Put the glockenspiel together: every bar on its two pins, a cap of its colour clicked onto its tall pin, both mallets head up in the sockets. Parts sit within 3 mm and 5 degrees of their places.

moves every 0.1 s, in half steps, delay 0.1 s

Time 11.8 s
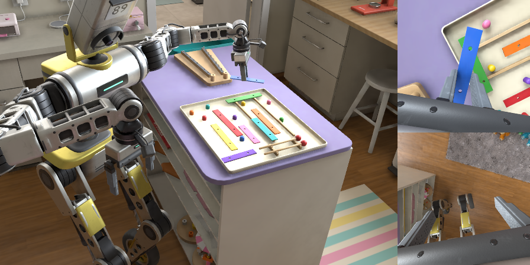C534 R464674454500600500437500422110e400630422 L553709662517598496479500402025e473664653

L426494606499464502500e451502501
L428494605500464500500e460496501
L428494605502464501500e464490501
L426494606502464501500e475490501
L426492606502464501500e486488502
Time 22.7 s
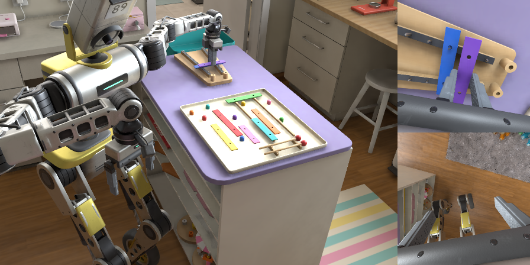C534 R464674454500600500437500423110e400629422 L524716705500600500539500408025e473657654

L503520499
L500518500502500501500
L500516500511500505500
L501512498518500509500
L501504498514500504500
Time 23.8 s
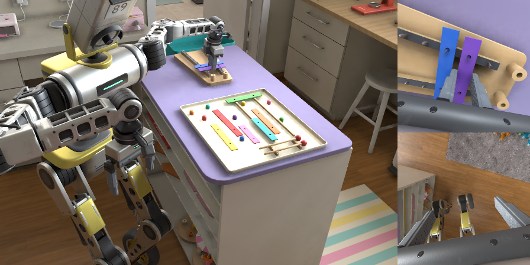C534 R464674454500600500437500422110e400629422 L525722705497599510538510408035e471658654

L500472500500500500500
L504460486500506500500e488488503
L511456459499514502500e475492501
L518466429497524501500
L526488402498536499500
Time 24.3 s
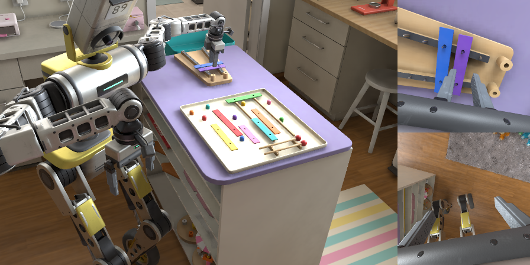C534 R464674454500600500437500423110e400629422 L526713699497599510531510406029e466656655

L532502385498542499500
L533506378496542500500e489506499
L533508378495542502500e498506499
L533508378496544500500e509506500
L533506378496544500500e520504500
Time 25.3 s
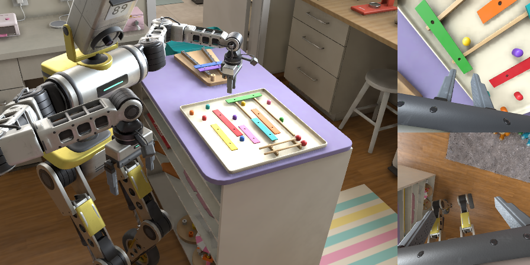C534 R464674454500600500437500422110e400629422 L543715633502600504452505412029e476656654

L532504380497542501500e580492485
L532506380496544503500e588492477
L532506380496544503500e594484469
L530506379497542501500e597482459
L529508388497540501500
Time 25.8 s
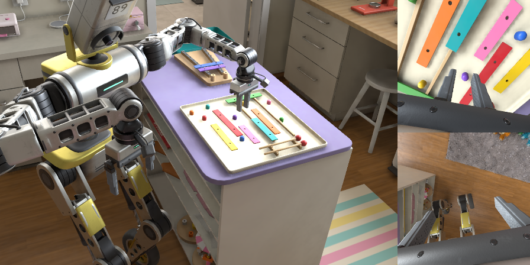C534 R464674454500600500437500422110e400630422 L552716600501600502421502439029e502653646

L526514402497536501500
L520524430499524502500
L510532465499512502500
L502526490
L500512500
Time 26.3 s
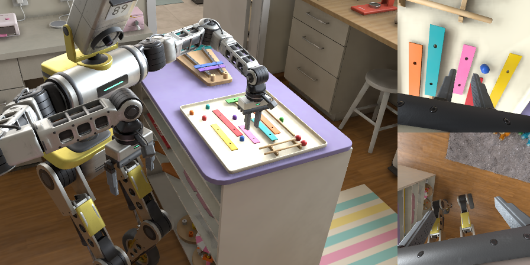C534 R464674454500600500437500422110e400630422 L557722580500600501408500460029e516650636

hold
hold
hold
hold
L499514502500500500508
L497526501
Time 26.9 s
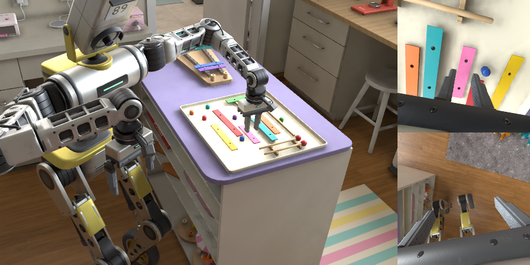C534 R464674454500600500437500422110e400630422 L557724580500600500409500460029e516650636

L499530502498500499500
L499526502
L499516502
hold
hold
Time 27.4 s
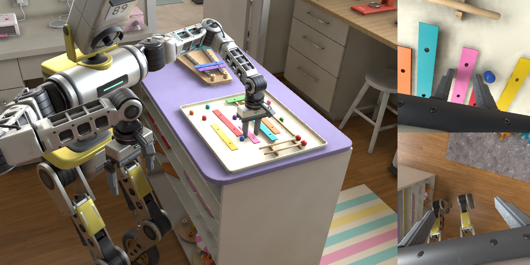C534 R464674454500600500437500422110e400630422 L557730581500600500409500460037e516650636

hold
L500500500500500500463
hold
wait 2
L500490500
L500472500
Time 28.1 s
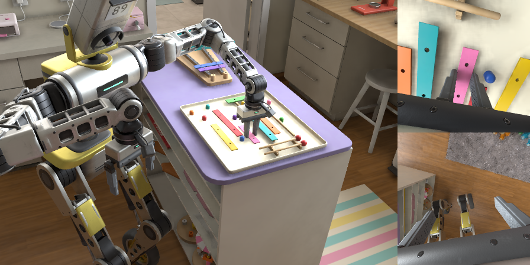C534 R464674454500600500437500423110e400630422 L557730581500600500409500460025e516650636

L499452502
L498436510500496500500
L492440536500486500500
L482460576502472501500e436516543
L476478603500460500500e414526550
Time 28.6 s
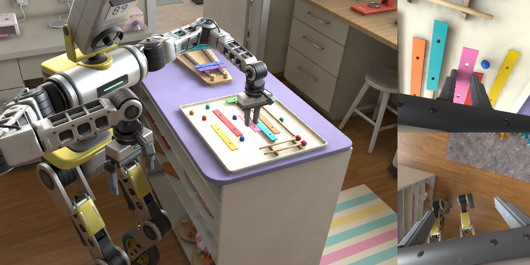C534 R464674454500600500437500423110e400630422 L555716587501600500412500453025e507651643

L472490615500456500500
L472496620502456501500
L472496620502454501500
L473496618500454500500e420514520
L473496618500456500500e425518513
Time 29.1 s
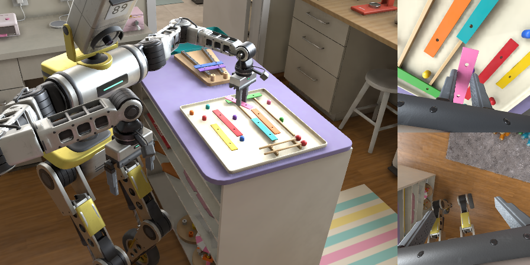C534 R464674454500600500437500422110e400630422 L548713619501600500440500420025e482656653

L472496620500456500500e437512508
L472496620502454501500e445504505
L473496618502454501500e457504502
L473498618500456500500
L472498620500456500500
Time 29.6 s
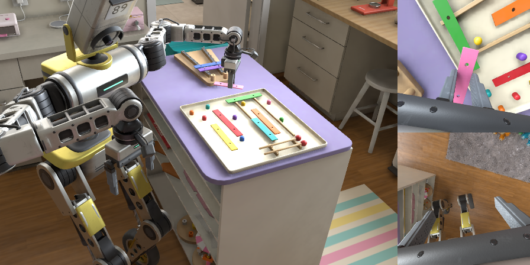C534 R464674454500600500437500422110e400629422 L541712652501600499479500402025e467658654

L472496620503454499500e488496501
L473496618503454499500e496498500
L473496618502456501500e511494501
L476498612502458501500e524496500
L480504599503462499500
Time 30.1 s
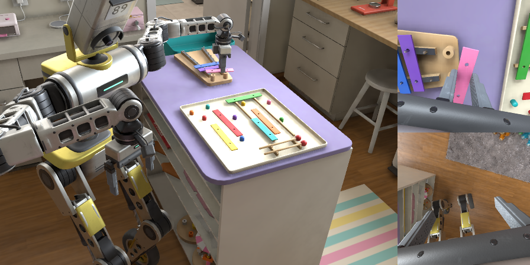C534 R464674454500600500437500422110e400630422 L533711685500600500523499403025e468657654

L486516571503472499500
L495526535502486501500
L501524512
L503512504
hold
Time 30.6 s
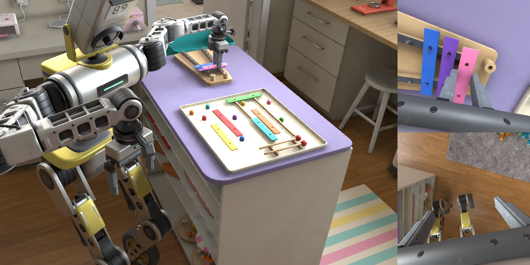C534 R464674454500600500437500423110e400630422 L530716698500600500539500408025e473658654

L501500498
hold
L500504500
L498514499
L501520498499500497500
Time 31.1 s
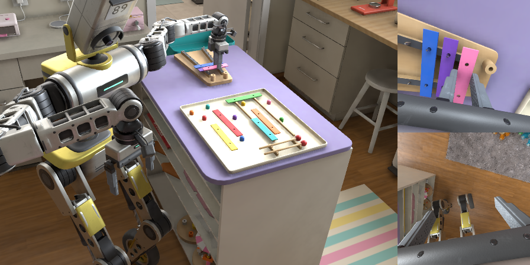C534 R464674454500600500437500422110e400630422 L530717698501600501539500408025e473659654

L501518498
L500514500505500503500
L500512500516500508500
L500508500519500507500
hold
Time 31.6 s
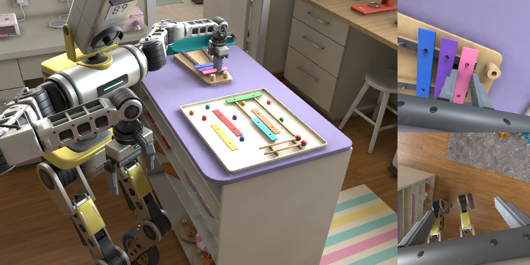C534 R464674454500600500437500422110e400630422 L530721698498600508539508408025e471659654

hold
L501502498
hold
L501502498500500500510
L500502500500500500504
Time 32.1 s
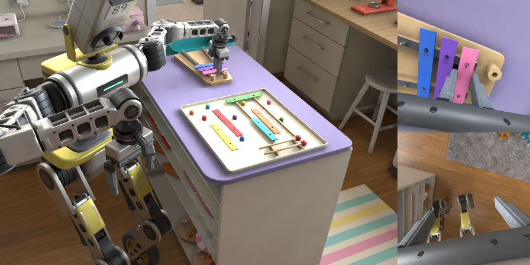C534 R464674454500600500437500422110e400630422 L530721698497599510539510408035e471659654

L500490500
L500472500
L502456492500502500500e496490503
L506450478500506500500
L512460461500510500500
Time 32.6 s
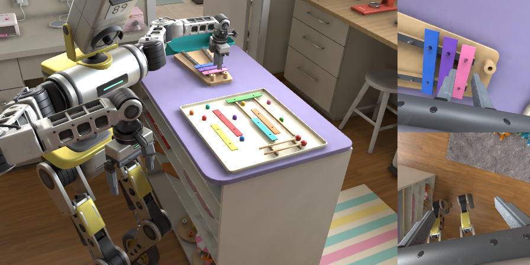C534 R464674454500600500437500422110e400629422 L531713696498599510537510408029e469656654

L516478448501514498500
L520488439499518497500
L520492439498518499500
L520492439498516499500e496502500
L520492439498516499500e498508499
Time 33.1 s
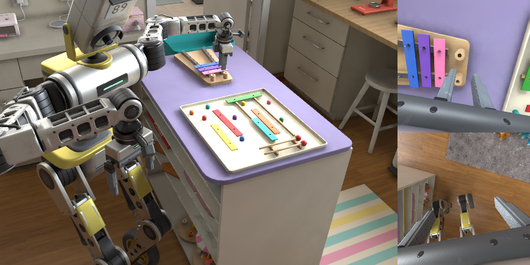C534 R464674454500600500437500423110e400629422 L535709681500599510524510403029e466655655

L518492438499518497500
L519492436499518497500
L518492438498516499500
L520492439498516499500
L520492439498518499500e513504500
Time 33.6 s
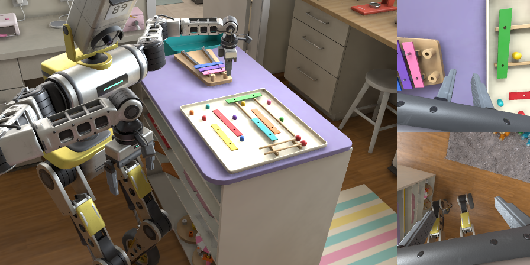C534 R464674454500600500437500422110e400629422 L540707664503599510508509401029e466655655

L519490436498518499500e513506500
L519490436498516499500e518502500
L518492438498516499500e518500500
L520492439497518496500e521500499
L520492439498518499500e525498499
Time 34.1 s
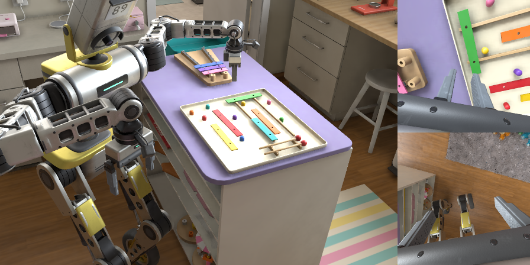C534 R464674454500600500437500423110e400630422 L546704646506600508491508401029e471656654

L518492438498516499500e528500498
L518492438498516499500
L518492438498516499500
L519492436498518499500
L521490437498518499500
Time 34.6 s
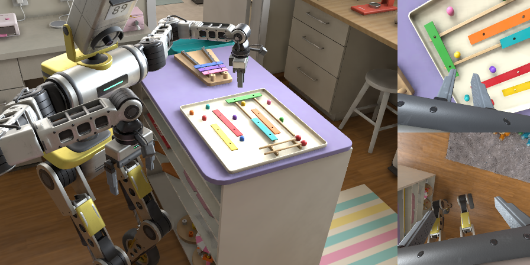C534 R464674454500600500437500422110e400630422 L551702627509600505473507404029e481654653

L520490439499516497500
L518492438498516499500e537500491
L518492438498518499500e541502488
L518492438498518499500
L518490438498516499500
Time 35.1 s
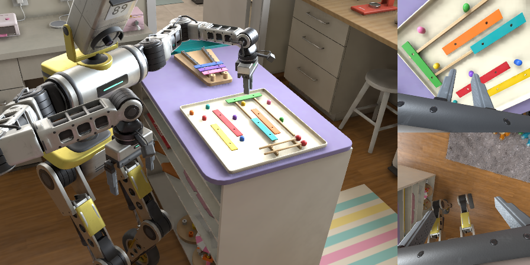C534 R464674454500600500437500423110e400630422 L556699610510599502458506409029e492653650

L519490436498516499500
L519492436496518498500
L518492438496518498500
L518492438498516499500
L518492438498516499500
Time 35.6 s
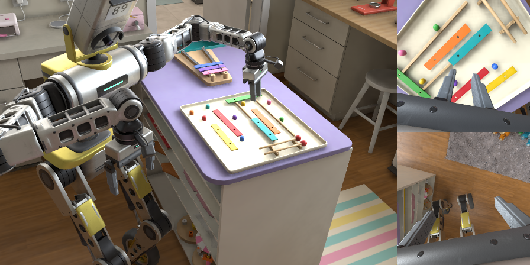C534 R464674454500600500437500423110e400630422 L561697592511599498444505417029e505650644

L518492438498518499500
L518490438498518499500
L518490438498516499500
L518492438498516499500
L518492438498516499500
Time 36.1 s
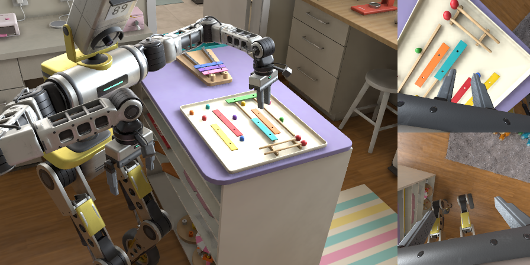C534 R464674454500600500437500422110e400630422 L566695576511599495432504426029e515648637

L518490438498518499500
L518490438498518499500
L518492438498516499500e534486456
L518492438498516499500e532482455
L519490436498518499500
